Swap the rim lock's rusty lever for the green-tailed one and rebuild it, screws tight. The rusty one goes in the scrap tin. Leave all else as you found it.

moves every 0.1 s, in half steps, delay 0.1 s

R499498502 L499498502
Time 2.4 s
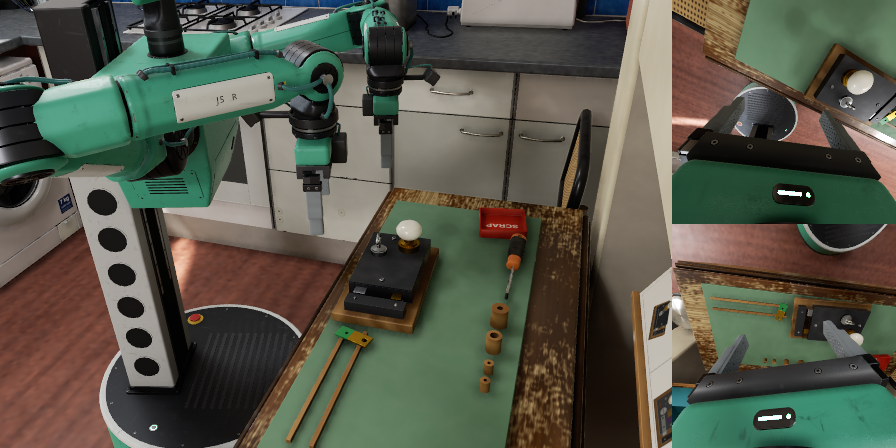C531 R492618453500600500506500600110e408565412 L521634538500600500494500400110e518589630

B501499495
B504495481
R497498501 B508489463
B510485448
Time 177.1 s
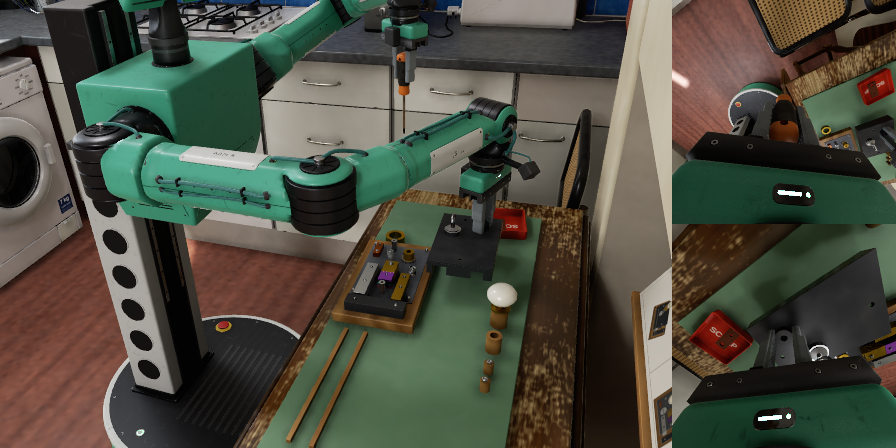C531 R564659503501600500434501425023e492606445 L536616602500600500555500417031e501588684

R399488484e462498433
R394494485e461498438
R397496487e463496446
R408498489498498503500e468498456
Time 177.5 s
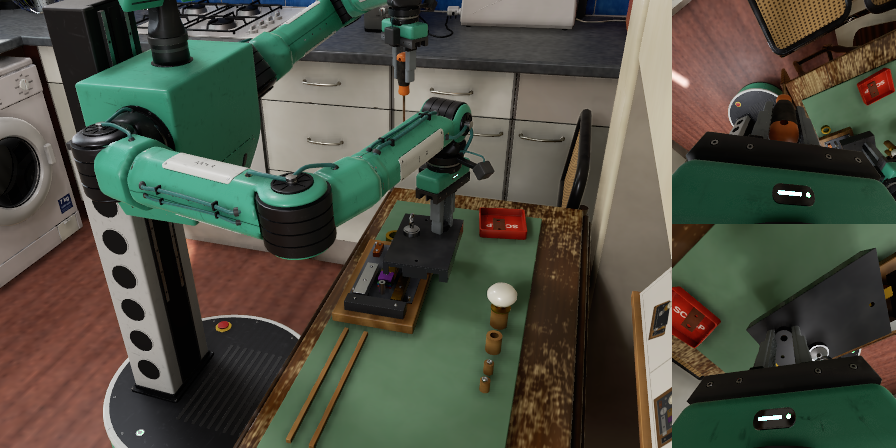C531 R543657500501600500434501425023e483605430 L536616601500600500555500417031e501588684

R426498489e475502468
R455504493e486508481
R478510498e492504490
R491510499
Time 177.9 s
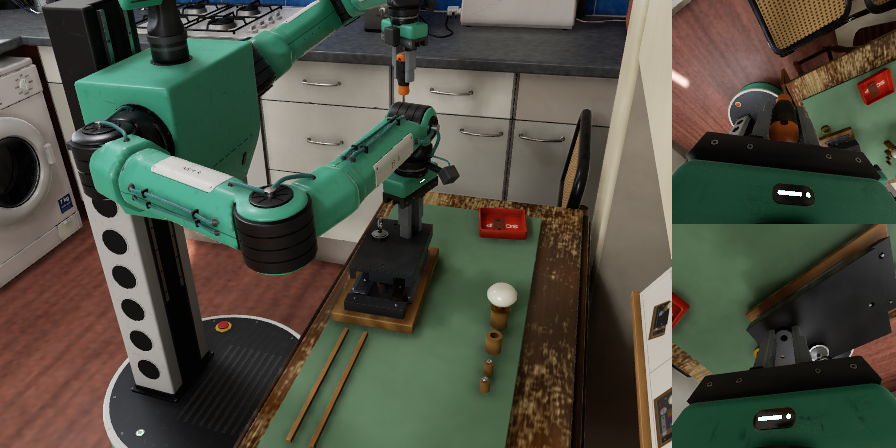C531 R531659498501600500435500424023e477606422 L536616602500600500555500417031e501588684

R496506500
hold
hold
hold
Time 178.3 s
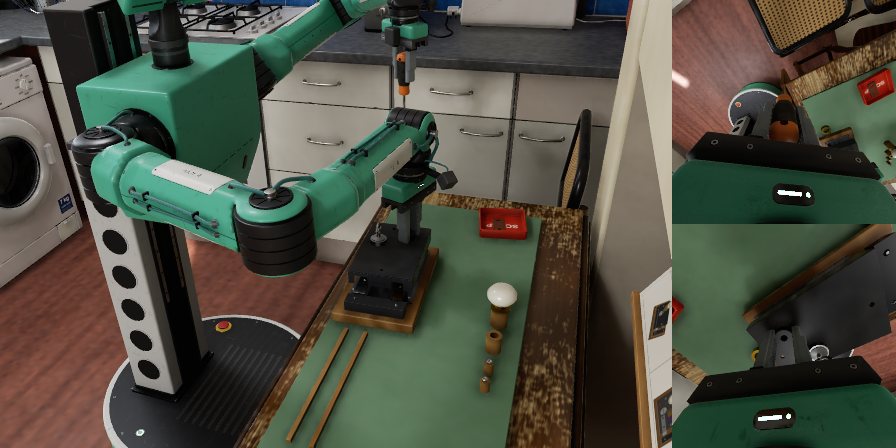C531 R530660498500600500435500424023e477606422 L536616602500600500555500417031e501589684

hold
hold
hold
R496496500
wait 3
R498496499
R498500499
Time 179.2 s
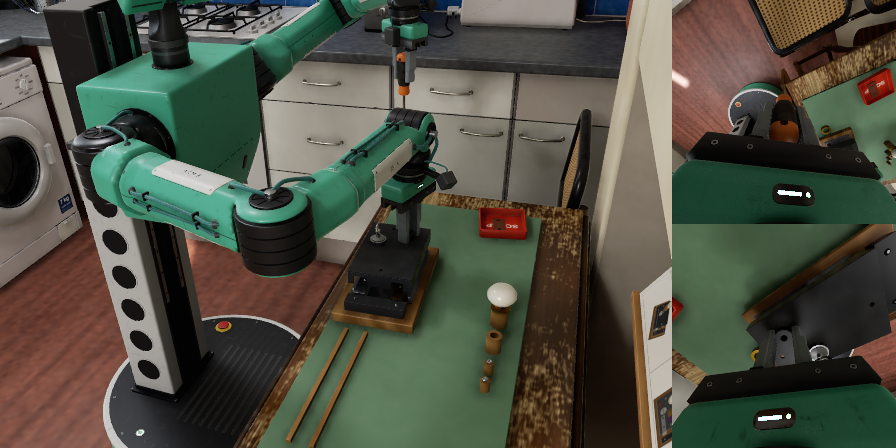C531 R530661499500600500435500424023e477606422 L536616602500600500555500417031e501589684

R498502499
R498504499
R497504501
R497506501
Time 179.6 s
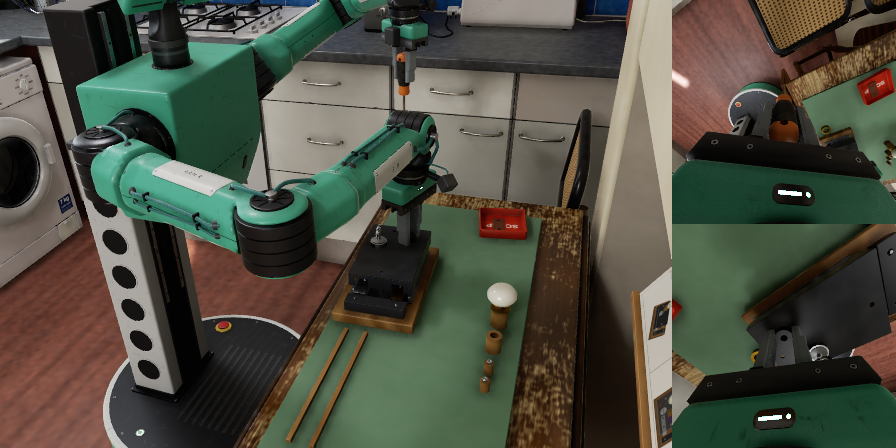C531 R530662499500600500435500424023e477607422 L536616602500600500555500417031e501589684

R498504499
R497504498
R497506498
R497506498
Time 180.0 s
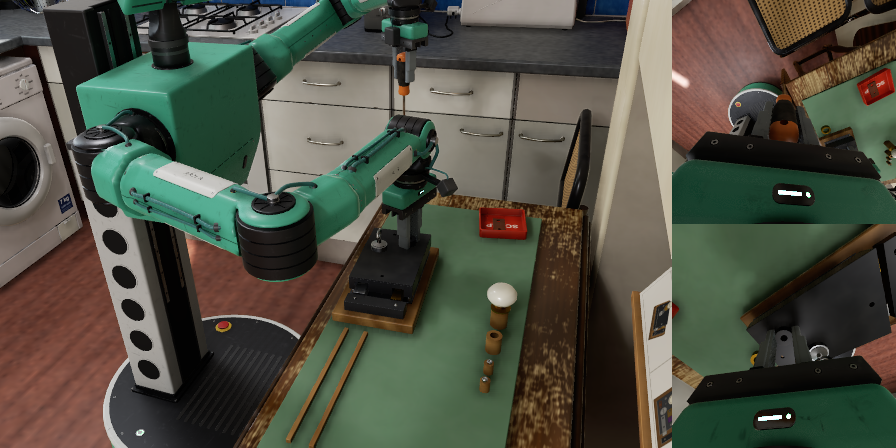C531 R530664499500600500435500424023e477608422 L536616602500600500555500417031e501589684

R497506498
R497506498
R497504501
R498504499
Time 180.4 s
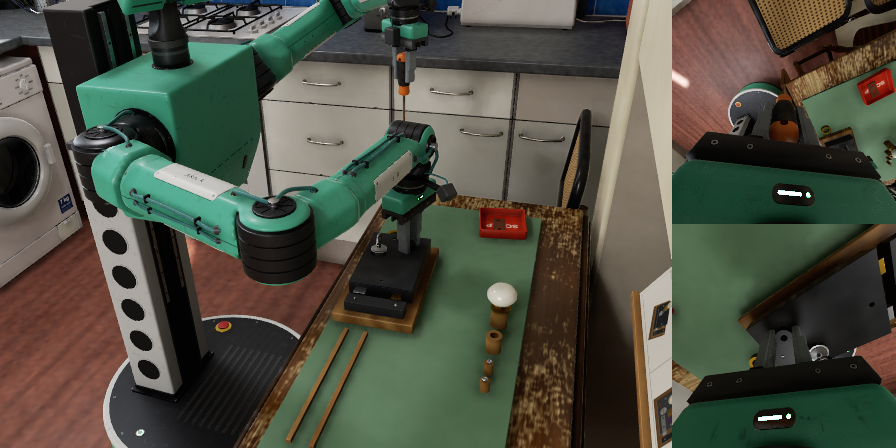C531 R530667499500600500435500424023e477610422 L536616602500600500555500417031e501589684

R497506498
R498494499
hold
hold
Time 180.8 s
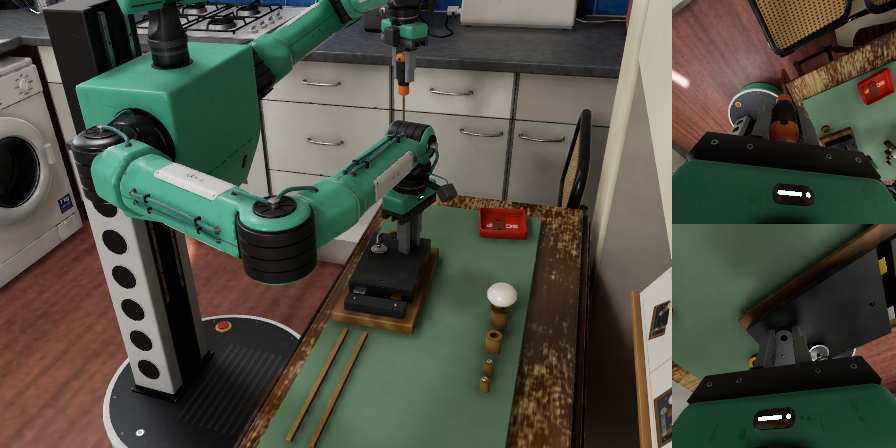C531 R530667499500600500435500424023e478610422 L536616602500600500555500417031e501589684

R497496498
hold
hold
R497498498500500500517
hold
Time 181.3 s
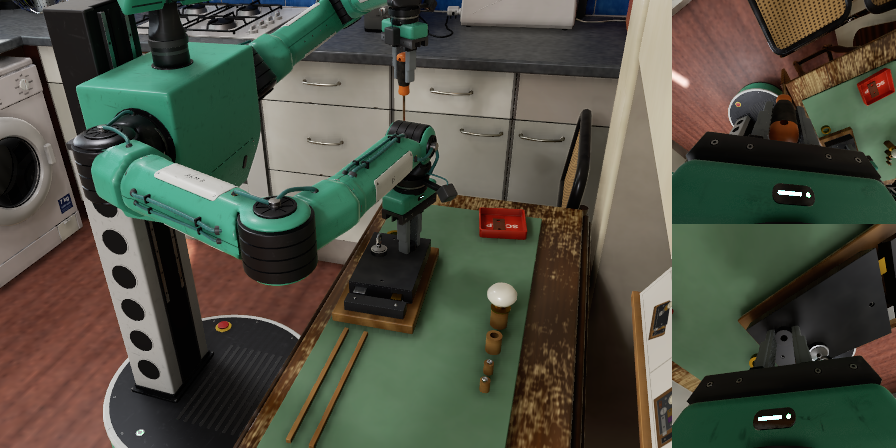C531 R530667499500600500435500424023e477610422 L536616602500600500555500417031e501589684

hold
hold
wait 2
R498490499
R498480499
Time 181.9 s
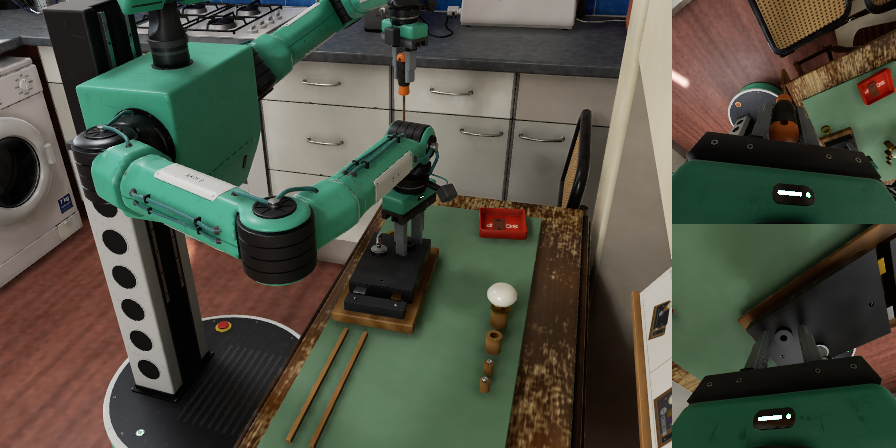C531 R530667499500600500435500424040e477610422 L536616602500600500555500417031e501589684

R500466493501502498500
R502458482501506498500
R508464458500514500500
R515478431500522500500
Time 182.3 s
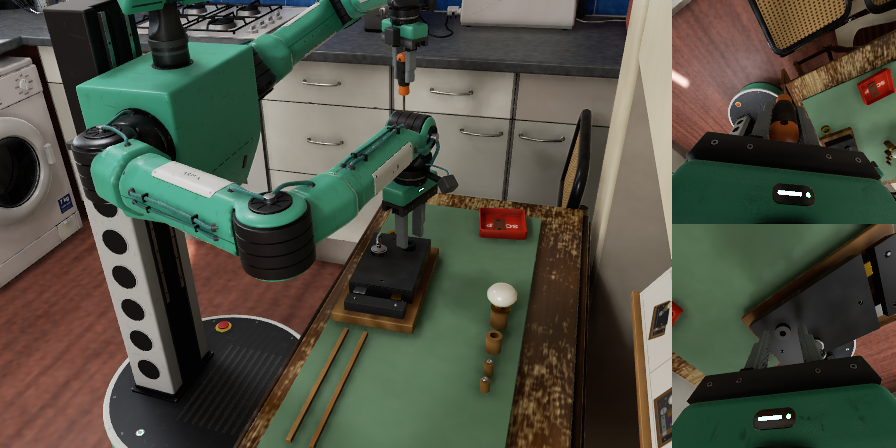C531 R531659496501600500433501426040e475606420 L536616602500600500555500417031e501589683

R521492411500530500500
R523500401500534500479e461500461
R524504399500536500500e461500464
R525502397500536500500e465502469
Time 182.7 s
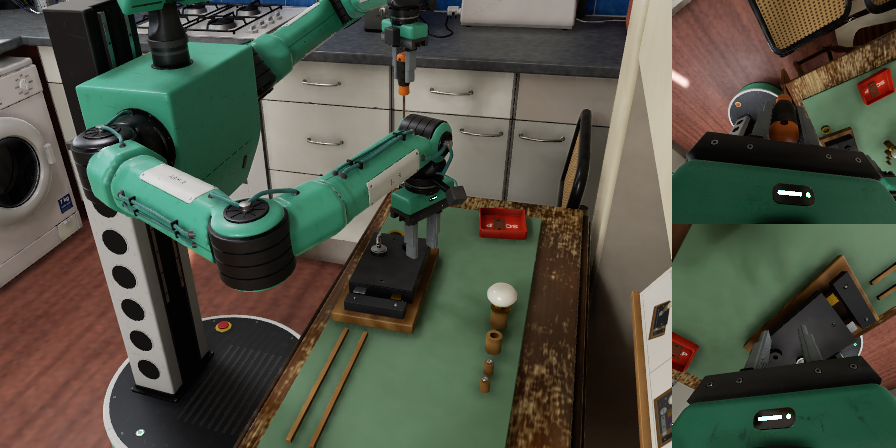C531 R535658480500600500420500440034e469606414 L536616601500600500555500417031e501589683

R525504397500534500500e468506472
R525504400500534500500e472504477
R526504398500534500500e476500482
R526500398500536500500
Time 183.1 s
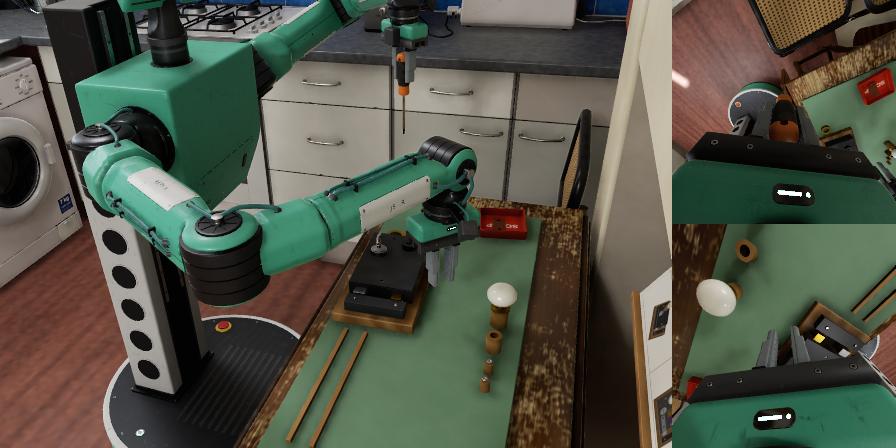C531 R541660455500600501406500466019e461607407 L536616602500600500555500417031e501589684

R524500399500536500500
R524500399498534499500
R524506399498534499500
R524508406500532500500
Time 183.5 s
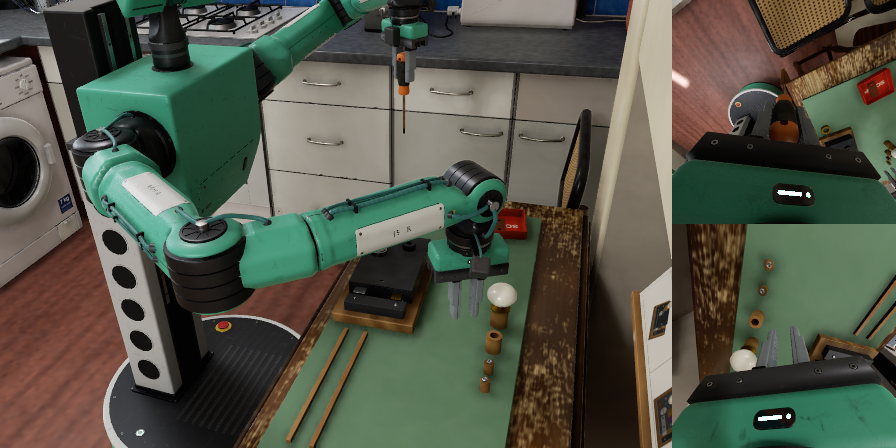C531 R546660436500600501401500488019e458607405 L536616601500600500555500417031e501590683

R519520425500526500500
R513532446498518499500e505510503
R507534471498510499500
R501526491
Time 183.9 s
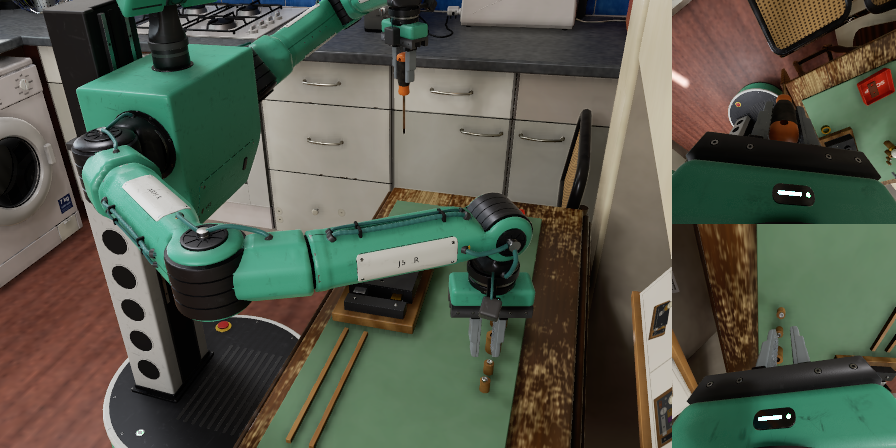C531 R551665419500600500400500509019e458610405 L536616601500600500555500417031e501589684

R497516501
hold
hold
hold
hold
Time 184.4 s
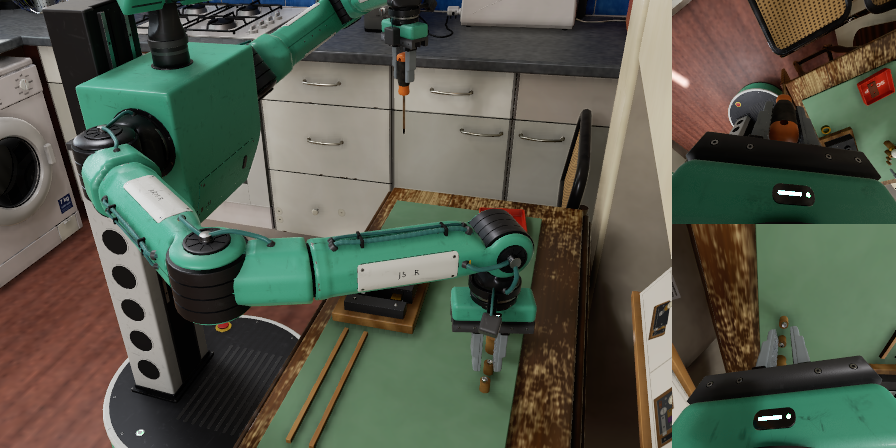C531 R551668418500600500400500510019e458611405 L536616601500600500555500417031e501589684

R500498500
hold
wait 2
R497502501
R496510500500502500500
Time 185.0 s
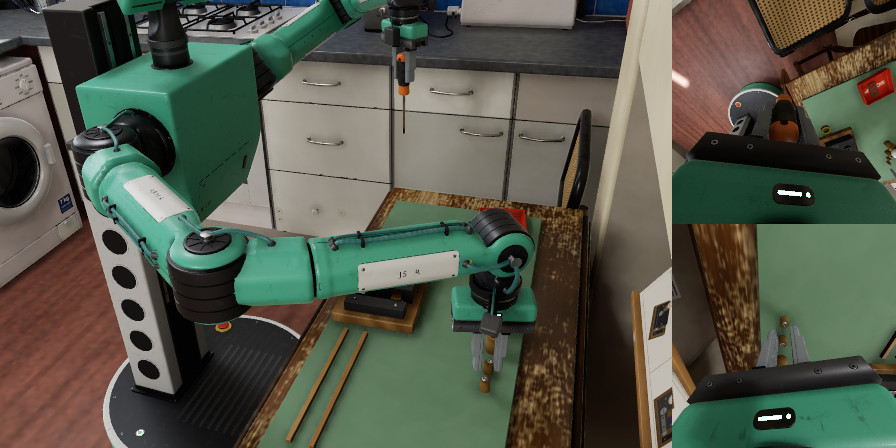C531 R551668418500600500400500509019e459611405 L536616601500600500555500417031e501589684

R496518500
R496522500
R496520500
R496512500
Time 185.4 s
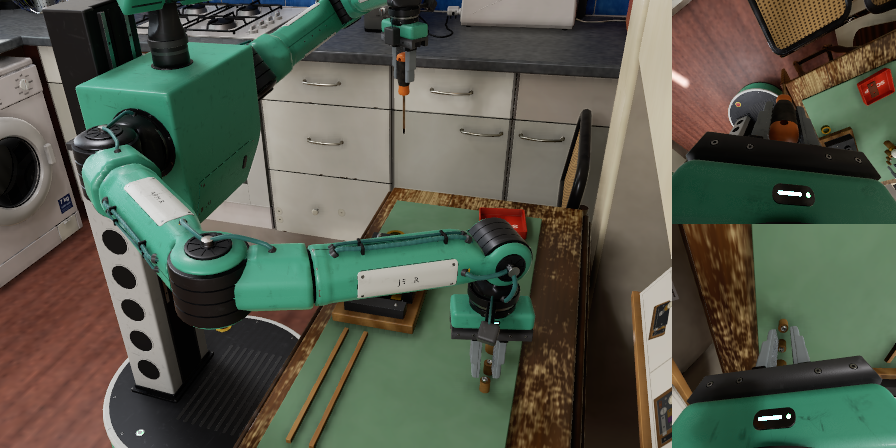C531 R551673418500600500401500510019e458613405 L536616601500600500555500417031e501589684

R497504501
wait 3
R498498499
R498500499
R498500499
